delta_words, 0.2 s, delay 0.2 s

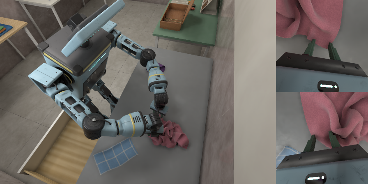R 62 946 321, 1 100 -1, 100 -1 -4, 44. L 104 950 463, 0 100 1, -87 -1 50, 43. Base. Camera 1792, -3 82 57, 100 4 0

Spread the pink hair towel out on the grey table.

R down 12 tipaway 0 L down 11 near 1 tipaway 0 B500500500
